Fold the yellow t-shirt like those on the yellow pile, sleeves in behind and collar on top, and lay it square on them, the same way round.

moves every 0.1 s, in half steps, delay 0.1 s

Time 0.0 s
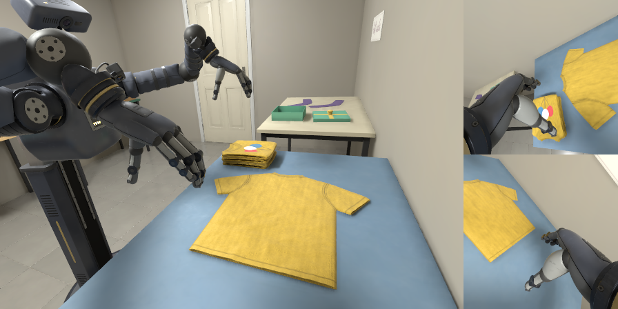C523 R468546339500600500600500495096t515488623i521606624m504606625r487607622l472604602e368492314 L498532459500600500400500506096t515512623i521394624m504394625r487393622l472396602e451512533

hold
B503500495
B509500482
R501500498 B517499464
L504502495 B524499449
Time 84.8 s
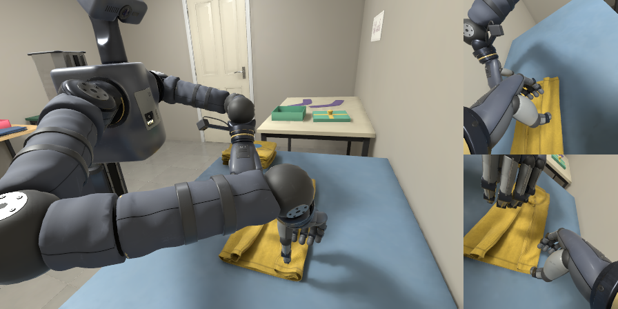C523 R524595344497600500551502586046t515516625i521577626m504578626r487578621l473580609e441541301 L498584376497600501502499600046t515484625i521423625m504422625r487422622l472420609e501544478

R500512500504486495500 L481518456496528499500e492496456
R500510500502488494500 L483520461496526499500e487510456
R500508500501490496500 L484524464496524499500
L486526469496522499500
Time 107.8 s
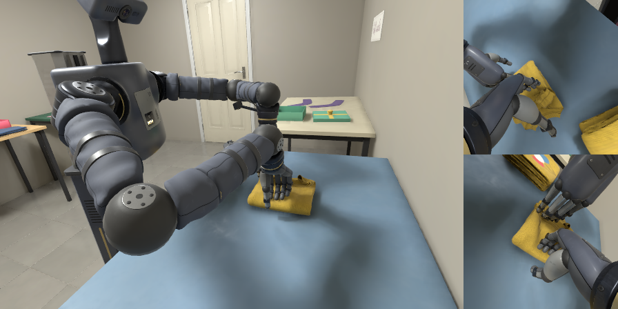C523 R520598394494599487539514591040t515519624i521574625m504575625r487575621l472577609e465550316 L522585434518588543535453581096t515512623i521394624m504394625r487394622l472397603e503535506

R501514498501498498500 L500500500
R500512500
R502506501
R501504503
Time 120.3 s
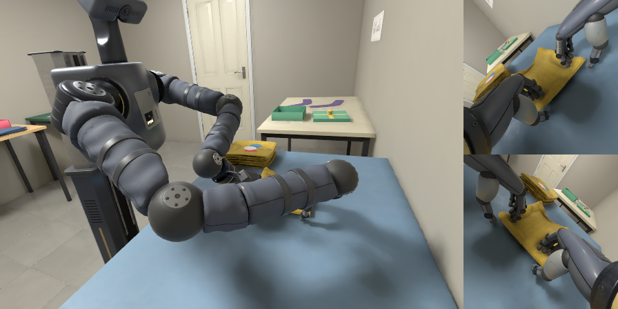C523 R540604387491598517501483599034t515523624i521571625m504572625r487572622l473573609e474557329 L510604400518598505430516430034t515478625i521429625m504429625r487428622l472426609e495543456

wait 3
Rm501499500
Rm501499500
Rm501499501 Li500499500m500499500r500501499
hold
Rr501501500
R499502502498500499500 L501502503
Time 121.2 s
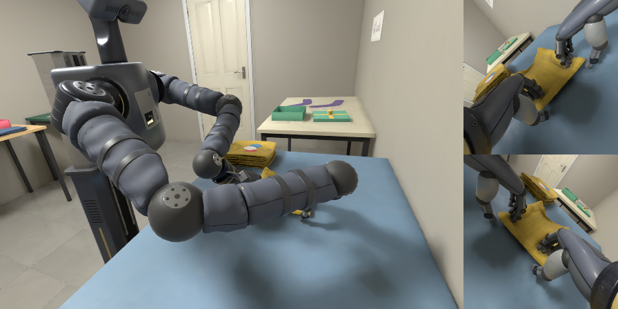C523 R540604387491598517501483599033t515523624i521571625m505571626r487572622l473573609e474557329 L510604400518598505430517430034t515478625i521429625m504429625r487429621l472426609e495543456

R500504504m499499500r500497500l500497500 L503504503t500498500r500504500l500504500
R500504506500500500500t500505499i500497499m499498499r500493500l500494500 L505504504t500493499i500503500m500501500r500505501l500505500
R500502506t500504500i500496500m499497500r499496500l500497500 L505502504t501488498i500506499m500502500
R500502504i500499500m500499500r500496500l500497500 L505502504t501483495i500509498m500504499r500503500l500503500
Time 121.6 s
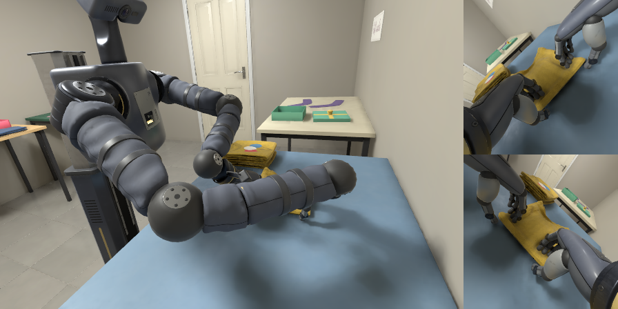C523 R540604388492598517501483599029t515525624i521569625m504569625r488568622l472569610e474557329 L510604400518598505430516430029t515474624i521430625m504430625r487432622l472430609e495543456

R500502504t500498501i500501501r500499500 L505502504t501489497m500503500r500503500l500503500
R500502506t500499500i500501500r500496500l500496500 L503502503t499505502i500501501m500503501r500501500l500501500
R500502506t500505499i500497500m500499500 L503502503t499505502i500499501m500499501r500502500l500502500
R500502506t500504500i500496500m500496501r500498500l500499500 L503502503t500496499i500503499m500501500r500502500l500502500
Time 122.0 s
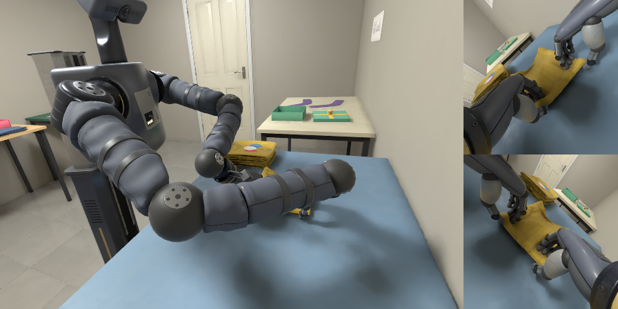C523 R540604389492598517501483599027t515525624i521568625m504567625r488565622l472566610e474557329 L511604401518598505430516430017t516466623i521435625m504434624r487435622l472433609e495543457

R502502507r500498500l500498500 L505502504t501484495i500508498m500503499r500503500l500503500e500508504
Rt500502501i500496501m500496501 Le500508504
Rt500504500i500496500 Lt501491497
Rt500506498m500498499r500496500l500496500 L502502501t501493498i500505499m500503500r500502500l500502500
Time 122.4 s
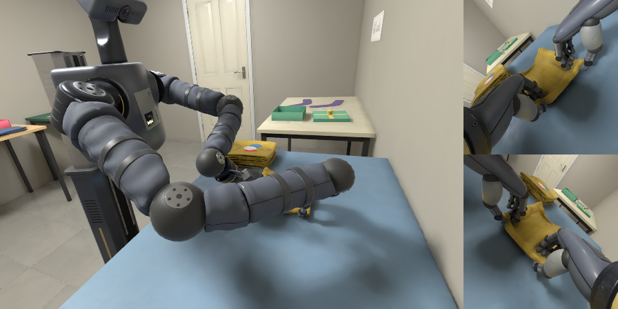C523 R540604390492598517501483599019t515529624i521563626m504563625r488562621l472564610e475557330 L512604402518598505430517430006t516458621i521439624m504436624r487438622l472436609e496544458

Rt501514497i500493498m500495499r500495500l500495500 Li500506499
Rt501518494i500491497m500494498r500495500 Lr500502500l500502500
Lt500492497i499507498m500503499r500502500l501502500
Rt500511496i499493498m500495499r500497500l500498500 Lt500491497m500504499r500503500
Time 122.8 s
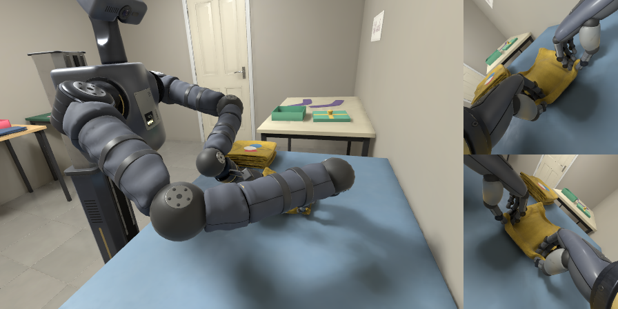C523 R540604390492598517501483599004t517540622i521558624m504560625r487558622l472559610e475557330 L512604402518598505430517430005t517458621i521439625m504437624r487439622l472438609e496543458

R500504500r500498500
Li500507498l500501500
Rt500511496i500493497m500494498r500498500l500498500
hold
Ri500493498 Ll500501500
Lt501490496
hold
Rt500512495i500492497r500498499
hold
Rl501499500
Lm500504499r500502500
hold
R503498499 L499498502501500503500
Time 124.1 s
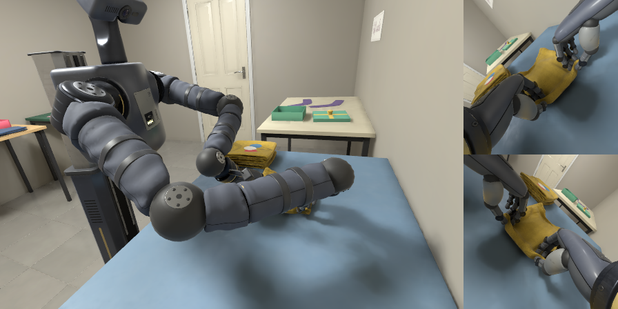C523 R540604390492598517501483599003t517540622i521558625m503559625r487554622l473555610e475557330 L512604402518598505430517430004t516458622i521440625m504438624r487441622l473441609e496543458

R504490500497500501500 L499490504i499508497
R504482501e507484498 L500482504499500502500e509480506
R502476505497500501500t500512496 L502476505497502501500e510470506
R503472508 L502472507e511472511
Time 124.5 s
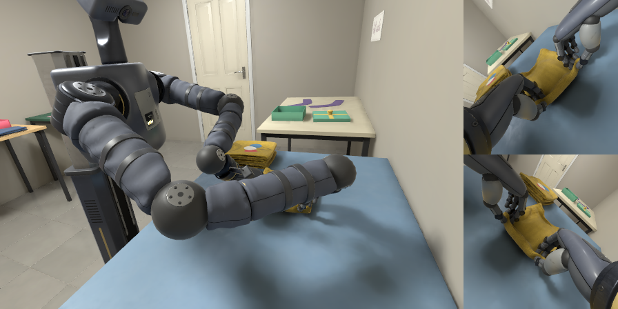C523 R541602390491598516501484599002t517540622i521558625m503558625r487554621l473555610e476556330 L512602402517598506430516430004t516458622i520440624m504439624r487443622l473441609e496541459

R505468510497500501500m501495499 L503468510497500501500e511470511
R506464513t500512495i499491497 L506466513e511470515
R507464516497500501500r500499500 L507464516497500501500e512472520
R505462519497500501500t500513495m500494498l500499500 L508462518497500501500e513470527
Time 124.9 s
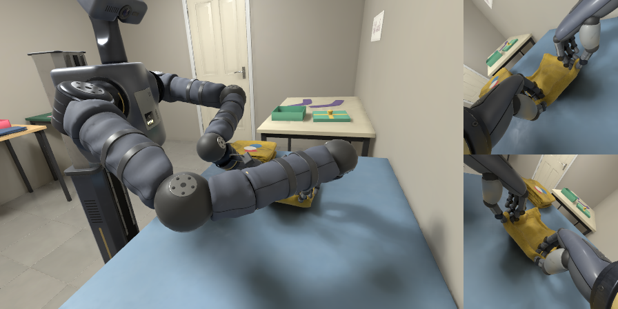C523 R542595392490599514502486599002t517540623i521558625m504557625r487553621l473555610e478552330 L512595404516599504429514431004t516458622i520440624m504439624r487443622l473441609e499535462

R506460522497502501500 L509460521497500501500e512468524
R509460525497502501500 L509460525497500503500e513468533
R511460528497500501500i500490497r500499500 L511460528e512466535
R512460530496500500500 L512460530497502501500e510468534
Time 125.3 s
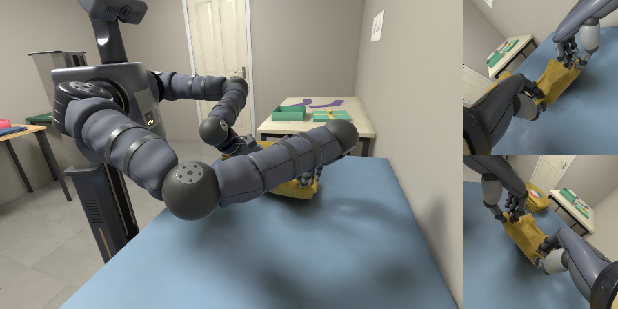C523 R543586396490599512503488599002t516540623i520558625m504556626r487553621l473554610e481549332 L514586409515599501429512430004t516458622i520440624m504439624r487443622l473441609e502528468

R512458530496502500500 L512458530497502501500e510470540
R512456530497502503500t501514495l500499500 L514456531496500500500
R511456532497500503500 L513456533497500501500e505458541
R513456533497500501500 L513456533497500503500e502446537
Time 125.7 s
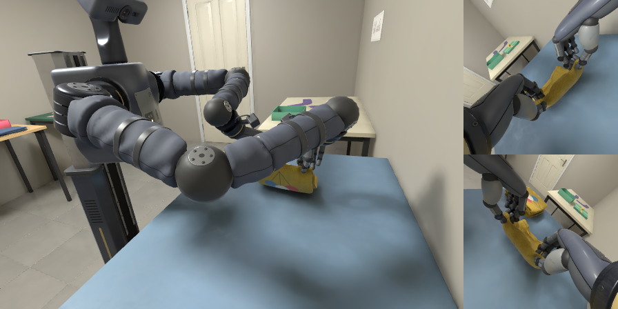C523 R546579402489599510503491600002t516540623i521557625m503557626r487552621l473554610e486544337 L517578415514599499428510431004t516458622i520440624m504439624r487443622l473441609e504521476

R511456532496500500500t500515494i499490496m501494497r500499500 L511456532497500503500e499440536
R510454530 L510456530e496438537
R508456529497502501500 L510456530497502501500e492440536
R509456527497502501500 L511454528e489440534
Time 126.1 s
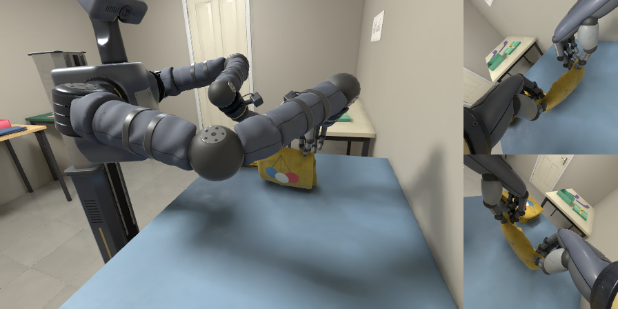C523 R549567410488599507503494600002t516540623i520558625m504556625r487551621l473553610e491538344 L520568422513599496428507431004t516458622i520440624m504439624r487443622l473441609e504509485

R509456525496500500500 L509456527497500503500e485440533
R508456523 L508456523497500503500e482442529
R505458519497500501500 L507456520497500501500e480442524
R504460517497502501500 L504460517497500501500e479448520
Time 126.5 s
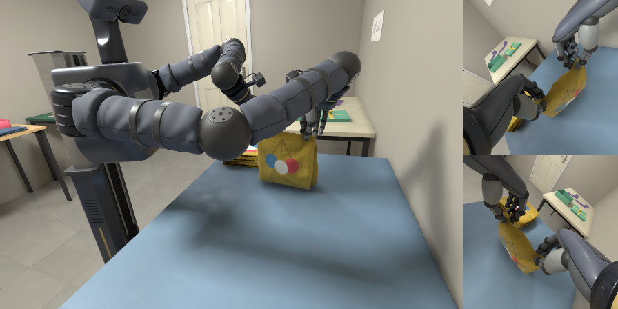C523 R551558415487599504504496600002t516540623i520558625m504556625r487551621l473553610e495531350 L522558428511599493427504431004t516458622i520440624m504439624r487443622l473441609e501495492

R503460514497502501500 L503462514497500501500e483462521
R502464512497500501500 L504462512497500501500e487476521
R502466512497500501500 L503464510
R501470509 L501470509497500501500
